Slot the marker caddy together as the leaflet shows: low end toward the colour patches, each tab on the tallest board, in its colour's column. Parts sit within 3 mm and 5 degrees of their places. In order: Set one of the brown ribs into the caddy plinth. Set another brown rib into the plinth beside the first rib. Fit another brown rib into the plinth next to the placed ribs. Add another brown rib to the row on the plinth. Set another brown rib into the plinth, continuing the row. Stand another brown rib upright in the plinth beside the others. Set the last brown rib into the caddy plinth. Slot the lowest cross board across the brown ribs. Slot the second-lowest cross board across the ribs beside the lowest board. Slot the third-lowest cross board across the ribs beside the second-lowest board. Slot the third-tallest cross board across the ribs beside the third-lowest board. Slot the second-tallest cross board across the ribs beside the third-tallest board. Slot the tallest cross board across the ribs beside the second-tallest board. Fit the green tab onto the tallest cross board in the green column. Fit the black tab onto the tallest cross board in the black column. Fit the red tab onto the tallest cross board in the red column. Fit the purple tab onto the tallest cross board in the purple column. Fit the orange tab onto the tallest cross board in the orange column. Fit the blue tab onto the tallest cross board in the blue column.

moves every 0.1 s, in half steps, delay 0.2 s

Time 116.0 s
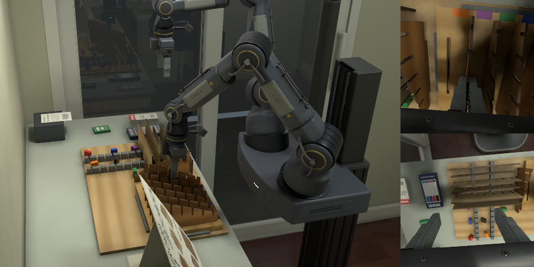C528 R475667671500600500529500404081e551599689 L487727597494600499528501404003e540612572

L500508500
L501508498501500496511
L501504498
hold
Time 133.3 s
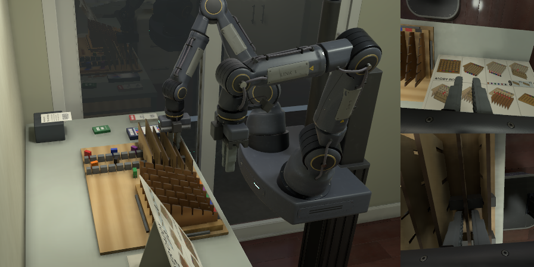C528 R486738661501600500596499528006e517615694 L523664511500600500528500404014e597598538

hold
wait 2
R502486501
R503468500
R501438498
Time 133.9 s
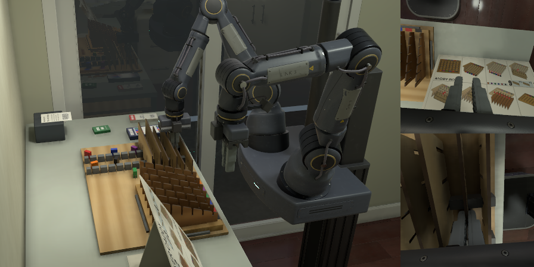C528 R486737662501600500596499528003e518615694 L523664511500600500528500404014e597598538

R504416495
R509416476
R517436453
R527460419 L500500500
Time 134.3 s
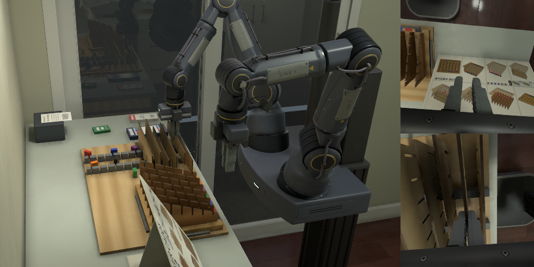C528 R486724661500600500596500528003e527609694 L523664511500600500528500404014e597598538

R536484393500500500500
R543496373
R544500371
R544500371
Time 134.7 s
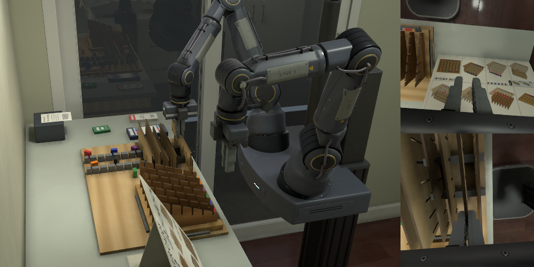C528 R492717642500600501596499528003e529606690 L523664511500600500528500404014e596598538

R544498371e443518427
R544498368e447522416
R542500370
R539504388
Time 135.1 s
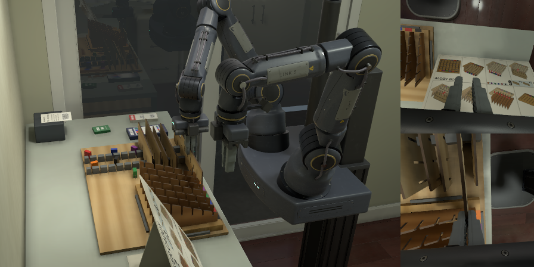C528 R503717611500600501596500528003e514610671 L523664511500600500528500404014e597598538

R534510407
R522520438
R511524468
R503518490
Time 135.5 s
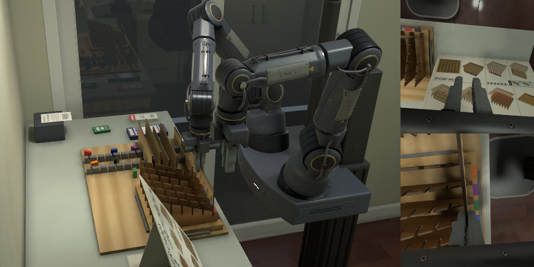C528 R509718592500600501596500528003e510613657 L523664511500600500528500404014e597598538

hold
hold
hold
R502502501
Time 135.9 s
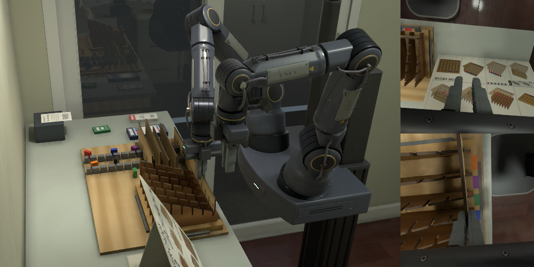C528 R509722589500600500596500528003e508616651 L523664511500600500528500404014e597598538

R502508501
R502518501
R500526503
R500532503
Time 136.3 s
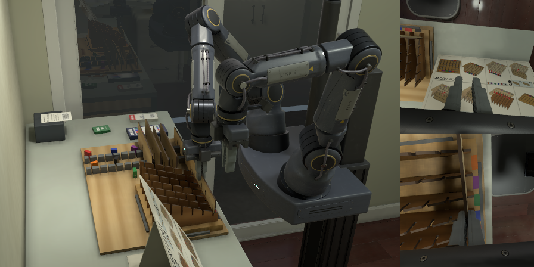C528 R509723589500600500596500528003e508616651 L523664511500600500528500404014e597598538

R500532503499500502500
R502528501
R503524502
R500516503
